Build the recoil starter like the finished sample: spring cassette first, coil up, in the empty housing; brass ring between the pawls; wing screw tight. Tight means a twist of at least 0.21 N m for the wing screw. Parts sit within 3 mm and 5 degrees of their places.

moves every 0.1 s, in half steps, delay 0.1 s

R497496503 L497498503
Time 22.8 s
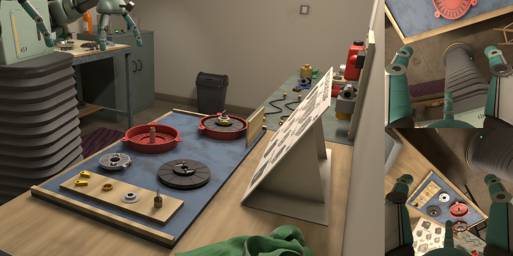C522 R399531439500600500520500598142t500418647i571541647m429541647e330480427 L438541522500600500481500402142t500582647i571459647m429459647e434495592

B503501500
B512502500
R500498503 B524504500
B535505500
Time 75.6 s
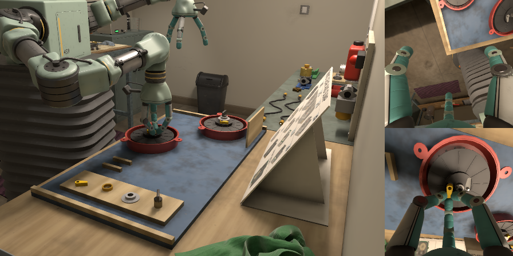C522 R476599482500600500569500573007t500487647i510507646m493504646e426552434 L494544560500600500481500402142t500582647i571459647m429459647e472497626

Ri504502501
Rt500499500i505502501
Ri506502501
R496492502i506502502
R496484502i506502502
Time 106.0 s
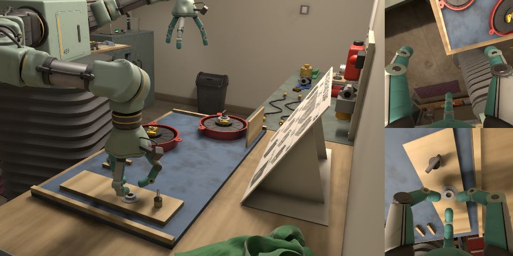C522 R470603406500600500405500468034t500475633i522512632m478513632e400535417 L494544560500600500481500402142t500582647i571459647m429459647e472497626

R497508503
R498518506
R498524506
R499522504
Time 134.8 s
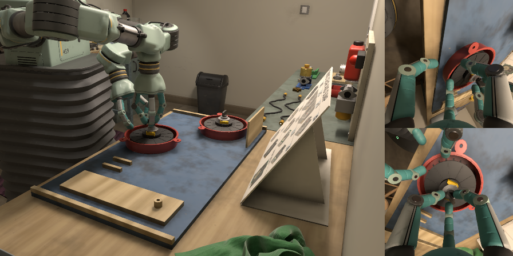C522 R471594488500600500596500472019t500483647i515509647m485509646e428516435 L456604505536587466592474529051t500535645i529484646m471486646e475542581

Rt500499500i495497500m504497500
Rt500499500i495497500m504497500
Ri495497500m503499500 Lt500499501i499500500m501498500
Rt500506498i494497497m505498497 Lt500498501i499501500m502498500
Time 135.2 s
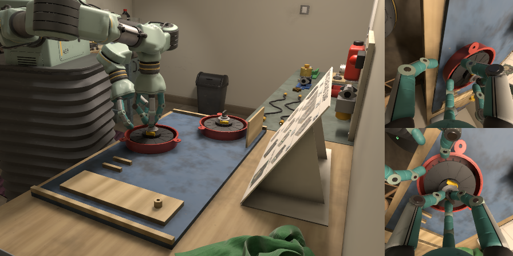C522 R471594488500600500596500472012t500483647i511506648m488506647e429516435 L456604505536587466592474529051t500535645i529483646m471486646e475542581

Rt500511495i489494492m511495493
R499500502500502500500t500515493i483491488m517491489 Lt500499501
R500498503500536500500t500511495i486492491m512495493 Li500499500m501498500
R500498503500582500500t500508496i488492492m509498495 Li501499500m500497500
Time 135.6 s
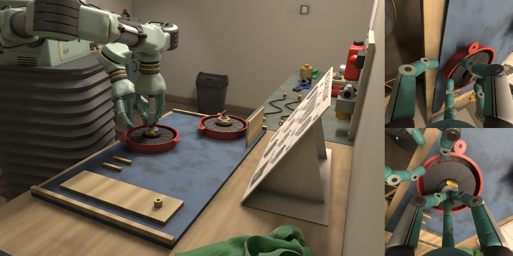C522 R471594488500600500596500471005t500488645i510507647m492501644e429516435 L456604505536587466592474529050t500535645i528484646m471486646e475542581

R499498504500624500500m508500496 Lt500500501
R499498504500642500500
R499498504499646502500 Lt500499501m501498500
R500498506500646503500 Lt500497501i498501500m503499500
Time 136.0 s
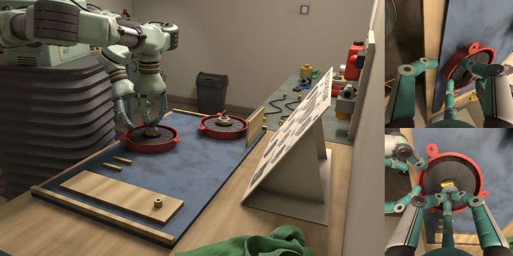C522 R471594488501600500555500417005t500489645i510507647m492501644e428519434 L456604505536587466592474529051t500535645i529483646m470486646e475542581

R500498506502646501500 Lt500496500i497502499m504500499
R500498506500646500500 Lm504499500
R502498504500648500500 Lt500498501i499500500m502499500
R502498504500648500500m508499496 Lt500499501i501499501m501498501
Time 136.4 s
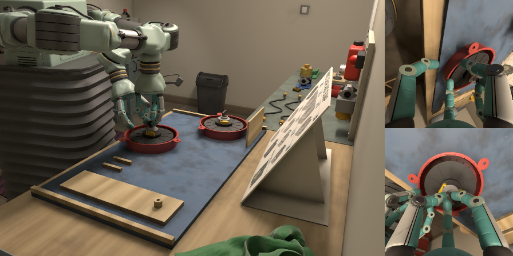C522 R472594489501600500472500404005t500489645i511507647m492501644e429524434 L456604505536587466592474529048t500535645i526485645m472486645e475541581

R502498504502648501500t500508496i485490490m509498495 Li502499501m500497501
R500498503502646501500t500509495i483489489m511497494 Lt500499501i502499501m499497501
R500498503502646501500t500509495m512496493 Lt500500501
R500498503500646500500i482489488 Li502499500
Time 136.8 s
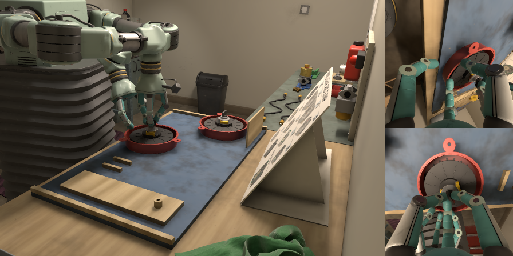C522 R472594489500600500404500470004t500490645i512507647m493501643e429530434 L456604505535587466592474529050t500535645i528483646m472486646e475542581

R502498501500646500500m511497494
R502498501500646500500
R502498501501646498500
R502498501501646498500
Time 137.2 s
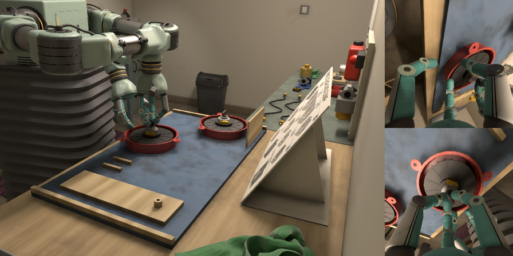C522 R472594488500600500410500545004t500490645i512506647m494500643e429534434 L456604505535587466592474529052t500535645i530483646m471486646e475542581

R500498500501646498500
R500498500500646500500
R499498502500648500500 Lt500499501
R499498502500648500500e498546506 Li499501500
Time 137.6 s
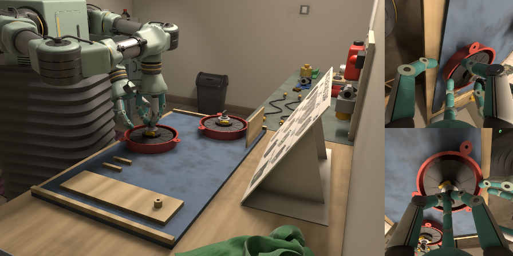C522 R472594488500600500487500599004t500490645i512506647m493500643e428542434 L456604505535587466592474529052t500535645i530483646m471486646e475542581

R499498502501646498500
R497498503500644500500
R497498503498612499500
R499498504498564499500 Li501500500
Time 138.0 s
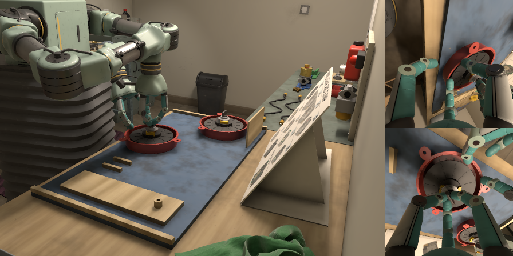C522 R472594487500600501565500576004t500490645i511506647m493500643e428549435 L456604505536587466592474529051t500536645i529483646m471486646e475542581

Li501499500
R500498503500504500500 Lm499496500
hold
Lm500497500
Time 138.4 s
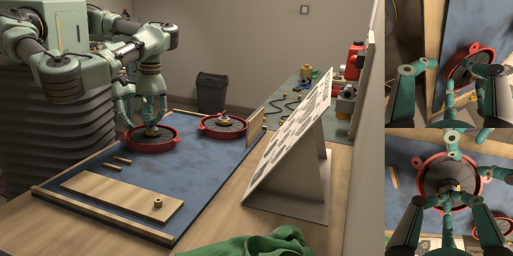C522 R472594487500600501573500569004t500490645i511506647m493500643e427550435 L456604505536587466592474529052t500535645i530483646m471486646e475542581

R500496503t500506497i486492491m508499496 Lt500498501i498501500m502498500
Rt500499500i496497496m499504500 Lt500496500i495503499m505500499
R502490501t500491501i505503499m491509503
R502482501498496499500t500490502i507504500m489510503 Li498501499m504499499
R502476501498464499500t500490502i508505501m489511503 Lt500498501i501500500m502498500
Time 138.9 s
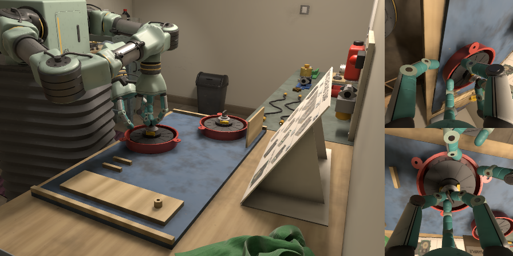C522 R472594487500600500573500569012t500484645i512507645m488504645e427550435 L456604505536587466592474529048t500535645i526485645m472486645e475542581

R499474502500418500500t500496501i505503501 Li502499501m500498501
R499480502500376500500t500499500i502501500m498502500 Lt500499501i503499501m500497501
R499484502500358500500m501499500 Li503499501m499497501
R499492504500354500500 Lt500499501i502499500
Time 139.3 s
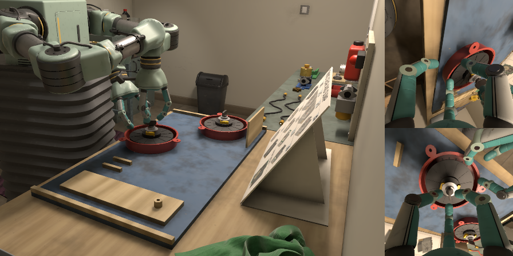C522 R472590487500600500521500598028t500478647i519511647m481511647e428542434 L456604505536587466592474529050t500535645i528484646m472486646e475542581

R499494504500354500500
R499498504500354500500 Li501499500
R500498503500354500500
R499498504500354500500
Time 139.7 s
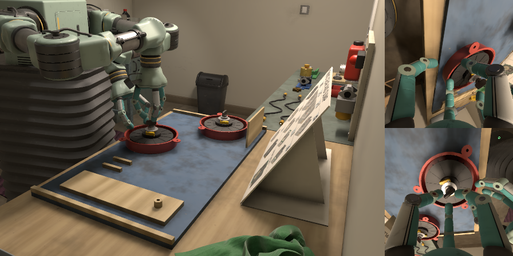C522 R472589488500600500439500579027t500478647i519511646m482511647e428535433 L456604505535587466592474529052t500536645i529483646m471486646e475542581

R499498504500354500500
R499498504500354500500
R500498503500354500500
R500498503500354500500 Li499500500
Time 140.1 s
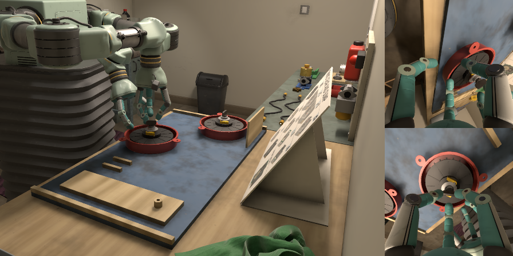C522 R472589488500600500401500515027t500478647i519511646m482511647e428531433 L456604505536587466592474529052t500536645i529483646m471486646e475542581

R499498504500354500500
R497498503500354500500
R497498503500354500500
R497498503500354500500 Li501500500
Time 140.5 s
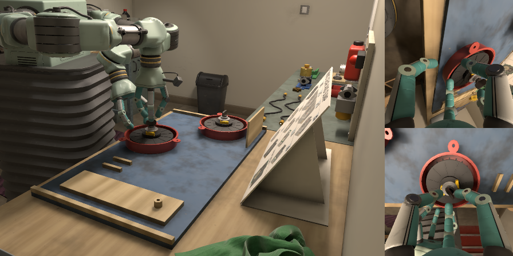C522 R472589488500600500432500426027t500478647i519511646m482511647e428524434 L456604505536587466592474529051t500536645i529483646m471486646e475542581

R499498504500354500500
R499498504500354500500 Lt500499501
R499498504500354500500
R499498504500354500500
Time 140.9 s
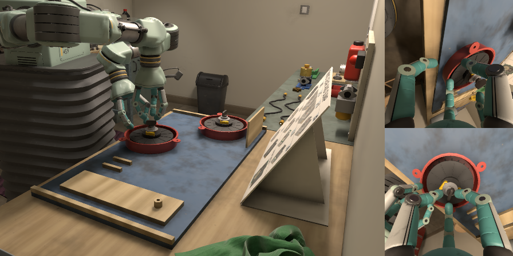C522 R472589489500600500502500400027t500478647i519511646m482511647e429520435 L456604505536587466592474529052t500536645i530483646m471486646e475542581

R499496504500354500500 Li499500500
R500498503500354500500 Lt500498501
R500502503500354500500
R500510503500388500500
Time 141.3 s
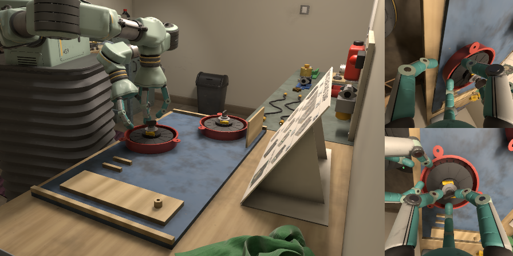C522 R472589489500600500578500437027t500478647i519511646m482511647e429516436 L456604505536587466592474529052t500536646i529483646m471486646e475542581

R500518503500436500500 Lt500499501
R499522502 Li501500500
R499522502t500502500i499499500m501499500
R500514500t500505500i496498500m504498500
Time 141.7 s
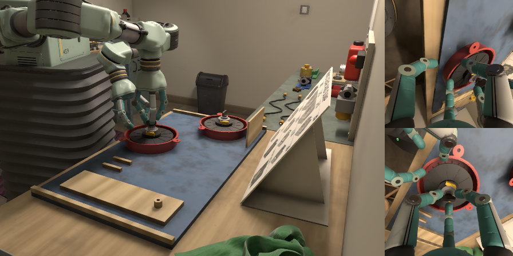C522 R472593489500600500596500472026t500479647i519511646m482510647e429516436 L456604505536587466592474529052t500536646i529483646m471486646e475542581

R500506500500500500500t500505500m504498500
R501500498t500505500i496498500m505498500
Rt500505500i496498500m505497500
Rt500505500i496498500m504497500
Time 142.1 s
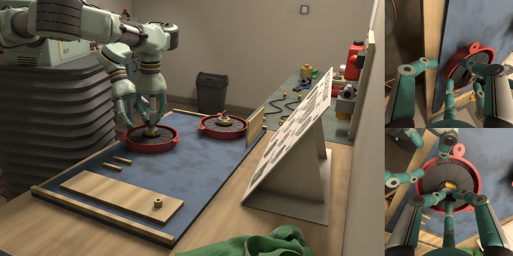C522 R472594489500600500596500472015t500485647i514508647m487508647e429516436 L456604505536587466592474529052t500536646i530483646m471486646e475542581

R499498502t500505500i496497500m505497500
Rt500506500i496497500m500500499
Rt500506499i496497500
Rt500507499i495498500m500499499
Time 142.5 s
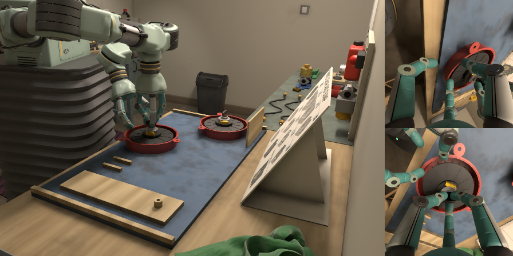C522 R472594489500600500596500472008t500490648i509505647m487508647e429516436 L456604505536587466592474529052t500536646i530483646m471486646e475542581

Rt500506499i495498500
R503498500500534500500t500503498i498499499m502498499
R504498498500582500500t500507495i493496495m508495495
R503500497500624500500t500512493i488493491m514491492
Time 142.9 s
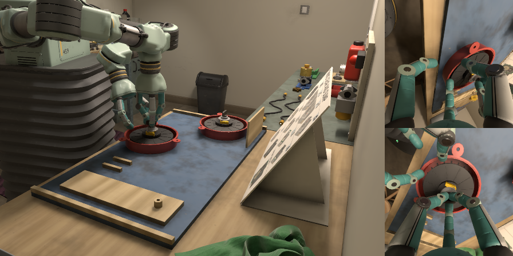C522 R472594489500600500590500455005t500492647i507503647m487508647e429517436 L456604505536587466592474529052t500536646i530483646m471486646e475542581

R501498496500642500500t500514493i485492490m516490490
R500498494500646500500t500510495i488495493m512491493
R498498496500646500500t500511494i487494492m514490492
R497498495500646500500t500512493i485493490m515489490
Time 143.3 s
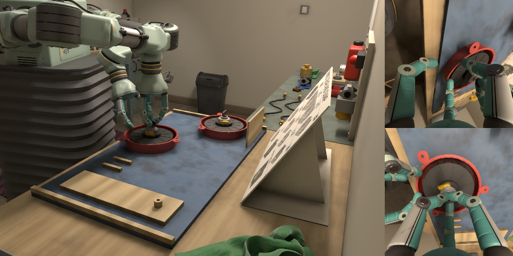C522 R472594488500600500526500403004t500493647i507502646m488509647e429521435 L456604505535587466592474528052t500536646i530483646m471486646e475542581

R495498496500648500500t500513493i484493490m516489490e494538489
R494498495502648501500
R493498496500648500500 Li499500500m500498500
R491498498500646500500
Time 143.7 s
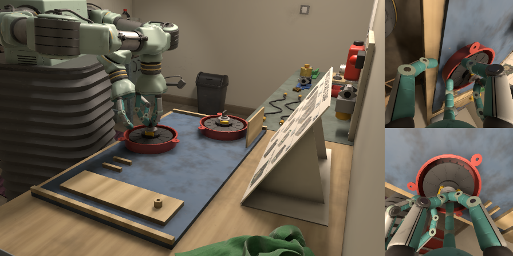C522 R472594487500600500452500413003t500493647i507502646m489508646e428526433 L456604505535587466592474528052t500536646i530483646m471485646e475541581

R492498501500646500500m513491491 Lt500498500
R490498502502646501500m514490491
R490498505502646501500
R491498508500646500500i483493489 Lt500497501i499501500m501499500
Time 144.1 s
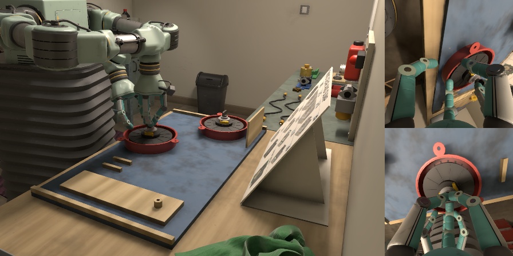C522 R471594487500600500400500492002t500493647i508501646m491507646e427533432 L456604505535587466592474528052t500536645i529483646m471485646e475541581

R492498509499646502500t500513492 Lt500495500i497502499m503501499
R494498510500646500500 Li496503499m504501499
R495498512502646501500 Li498501499m503500500
R495498512502646501500 Lt500496500m501499500
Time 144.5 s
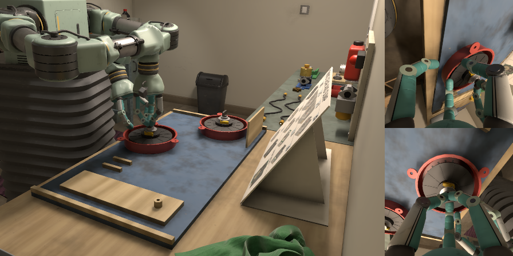C522 R470594487500600500422501563002t500493646i508501646m491507646e427537432 L456604505536587466592474529049t500536645i526485645m473486645e475541581

R497498513502646501500 Lt500497501i502499501m500498501
R499498513500646500500 Lt500498501i503498501m499498501
R502498513500646500500
R504498511500646500500 Lm499498501
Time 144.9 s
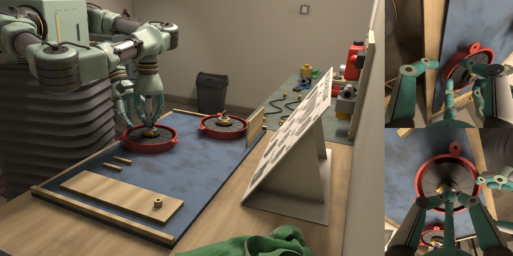C522 R470594488500600500509500600002t500492647i507501646m491507646e427545434 L456604505536587466592474529051t500536646i528484646m472486646e475541581

R504498511500644500500i483495490 Lt500498501i502499501m499497501
R503498508500612500500
R502498507501564498500 Lm499497500
Lt500499501
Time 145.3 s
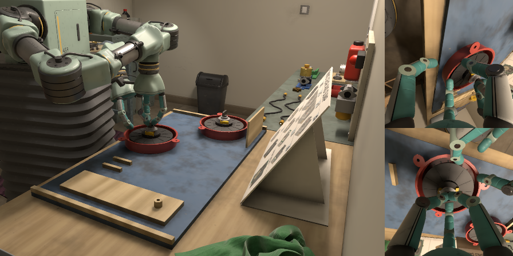C522 R470594489500600500571500570002t500492646i507501646m490507646e427551436 L456604505536587466592474529053t500536646i530483647m471485646e475541581

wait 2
R499496504t500509496i489496494m509494495 Lt500498500i500500499
R497494503t500502499i497499499m502499499 Lm501499500
R497488500t500499500i501500500m499500500 Lt500497500i499501499
R497482500500490500500t500498500i502501500m498501500 Lt500495500i496503499m504501499
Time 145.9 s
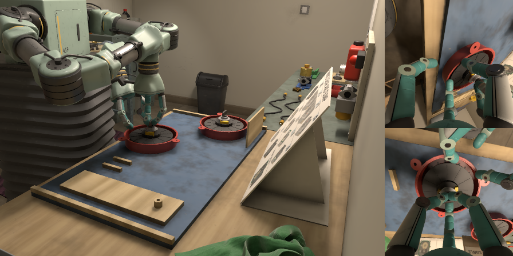C522 R470594489500600500573500569003t500492647i507501646m489507646e427551436 L456604505536587466592474529053t500537645i529483646m470485646e475541581

R498476499500452500500t500497499i503502499m498501499 Lt500491499i492505498m509503498
R498474499500404500500t500494499i505504499m496502499 Li492505498m509504498
R500480500500368500500t500490500i509507500m492504500 Lt500492499i496502499m506502499
R502486501500356500500t500491500m494502501 Lt500495500i501499500m501499500
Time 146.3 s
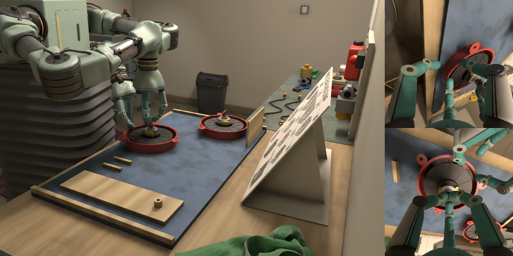C522 R470591488500600500546499589013t500486646i512504645m486509646e427545434 L456604505536587466592474529043t500535645i522488644m475488644e475541581

R502494501500354500500i505505501m498501501 Lt500496500i504497501m499497501
R502496501500354500500t500498500 Lt500497500i505497501m498497501
R502498501498354499500 Lt500498501i504497502m497496502
R502498501498354499500 Li504498501m496496502
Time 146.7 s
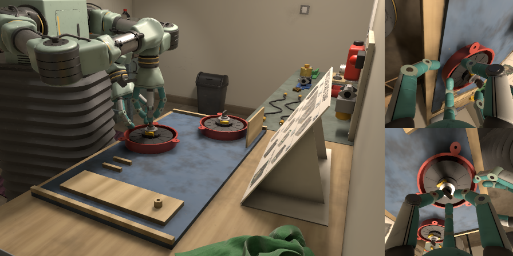C522 R471590488500600501461499592026t500479646i518510646m482511647e428537433 L456604505536587466592474529046t500536645i526485645m475488645e475541581

R502498501500354500500 Lt500498501
R501496498500354500500 Lt500498501
R503496500500354500500 Lm498497501
R502498501500354500500 Lt500498501
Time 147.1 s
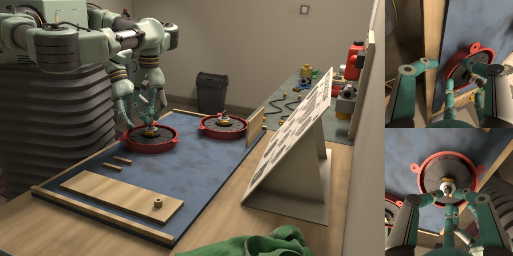C522 R471590488500600500405500530026t500479646i518510646m482511647e428531433 L456604505535587466592474529051t500537646i529484646m472486646e475541581

R502498501500354500500 Li501499500
R502498501500354500500 Lm499497500
R503498500500354500500
R502498501500354500500
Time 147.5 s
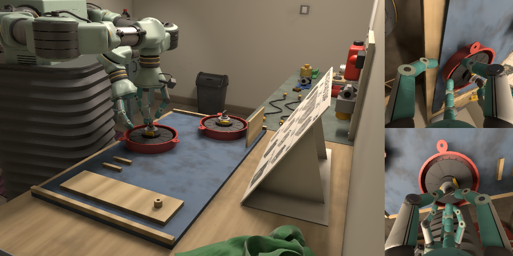C522 R471589488500600500410500456026t500479646i518510646m482511647e428526433 L456604505536587466592474529053t500537646i529483646m471485646e475541581

R502498501500354500500 Lt500496500i497502500m503500500
R502498501500354500500 Lt500494499i495503499m505501499
R502498501500354500500 Li495503499
R502498501500354500500 Lt500495500i498501500
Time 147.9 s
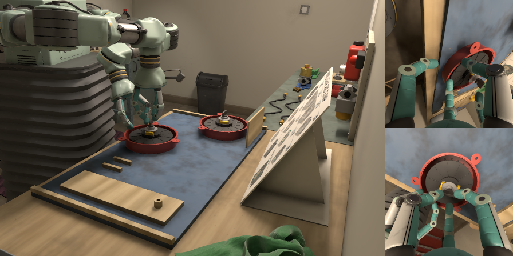C522 R472589488500600500487500401026t500479646i518510646m482511647e428520434 L456604505536587466592474529050t500536646i526485645m472485646e475541581

R502498501501354498500 Lt500496500i501500500m501499500
R500498500500354500500 Lt500497501i503499501
R500500500500354500500 Lt500498501i503498501m499498501
R502502501500360500500
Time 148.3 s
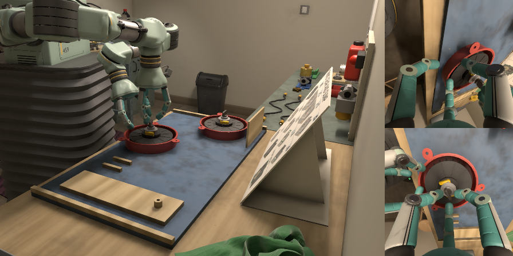C522 R472590488500600500567500426026t500479646i518510646m482511647e428516435 L456604505536587466592474529050t500536646i527485646m472486645e475541581

R502512501500402500500 Lm499497501
R502520501500448500500 Lt500498501i502499500
R500524500 Lm499497501
R500520500t500504500i497498500m503497500
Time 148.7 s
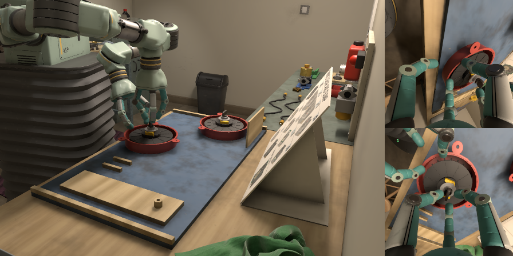C522 R472591488500600500596500471026t500479646i518510646m482511647e429515435 L456604505536587466592474529052t500537646i528483646m472486646e475541581

R499512502i496498500m504497500
R497504503t500505500m504497500 Lm499497500
Rt500505500i496498500m500499500
Rt500505500i496498500
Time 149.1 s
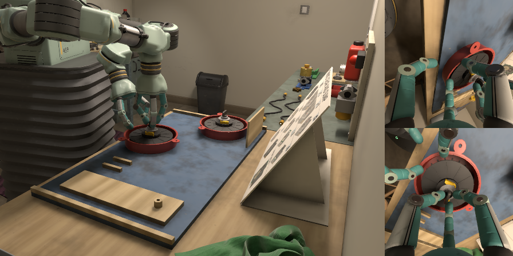C522 R472594488500600500596500472018t500484646i515508646m485509647e429516435 L456604505536587466592474529053t500537646i530483646m471485646e475541581

R497498503t500505500i496498500m499500499 Lt500497500i499501500m501499500
Rt500505500i496498500 Lt500496500i497502499m503500500
Rt500499500i496498500 Lt500495500i496502499m504501500
Rt500501500i500499500
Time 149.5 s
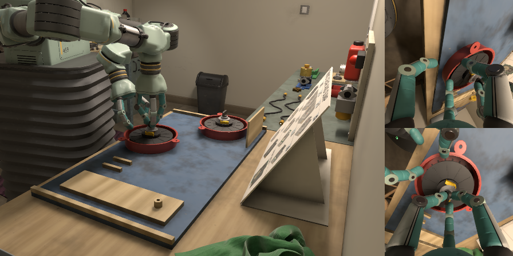C522 R472594488500600500596500472013t500489647i510506647m484511647e429516435 L456604505536587466592474529052t500537646i528484646m471485646e475541581

Rt500506497i495496496m507494497 Lt500496500i499500500m502499500
Rt500511494i488493492m513491493 Lt500497500i502499500
Rt500514493i484491490m516489491 Lm500498500
R498498499500526500500t500513493i487491491m511491493 Lt500498501i503499501
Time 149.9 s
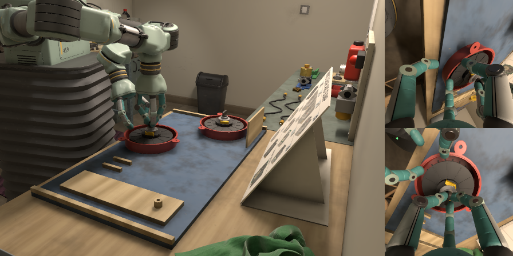C522 R472594488500600500596500472004t500490646i506506645m492508644e429517435 L456604505536587466592474529051t500536646i528484646m471485646e475541581

R498496499500572500500t500513493i490490492m505492496 Lm500498500
R497496497500616500500 Li501500500
R497496497500640500500m504492497
R496498499500646500500i491489493
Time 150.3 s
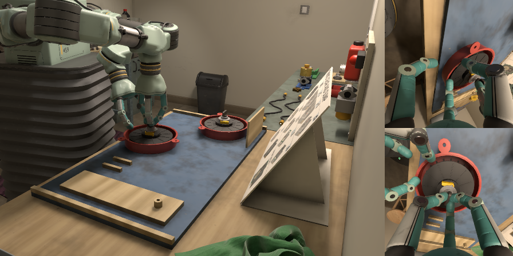C522 R472594488500600500568500426004t500490646i506506644m492508644e428519434 L456604505536587466592474529053t500537646i529484646m471485646e475541581

R494498500500648500500 Lt500497500
R494498500500648500500 Li499500500m501499500
R493498502500646500500t500514492i491488492m503491496 Lt500496500i498501500m502500500
R495498503500646500500
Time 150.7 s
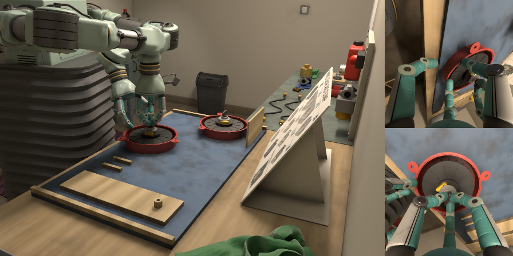C522 R471594487500600500497500400004t500490646i506505645m492508644e428523433 L456604505536587466592474529052t500537646i529484646m471485646e475541581

R493498505500646500500 Li498501500m502500500
R495496506500646500500t501513493i492488492m502491497 Lm501499500
R496498507502646501500 Lt500497500i501499500m500499500
R498498509502646501500e502540501
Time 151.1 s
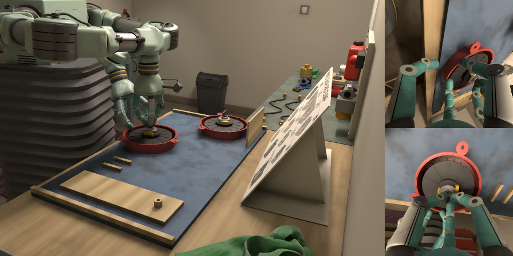C522 R471594487501600500422501438004t500490646i506505645m492508644e427528432 L456604505536587466592474529050t500537646i527485646m472485646e475541581

R498498509502648501500t501514492i492487492m501491497e505542507 Lt500498501i502499501m499498501
R499498510499646502500e506544508 Lt500497501
R499496510499646502500t501514492i492487493m500491498e506536508 Lt500495500i498501499m502500500
R502498510500646500500e505536507 Li498501499
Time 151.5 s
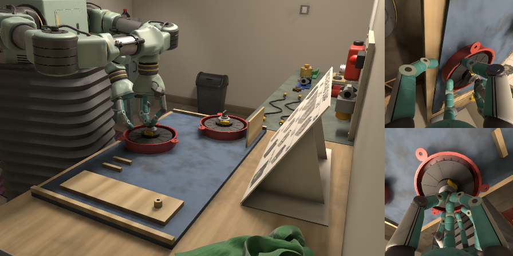C522 R470594488500600500402500520004t500489646i506504645m492508643e427534433 L456604505535587466592474529052t500537646i529484646m471485646e475541581

R502496510500646500500e505540510 Lt500496500i499500500m501499500
R503498508500646500500e502542507 Lt500497500i501499500
R505498507500646500500t501516492i493488493m499492499 Lm500498500
R505498507500646500500t501516491 Li502499500m499498500
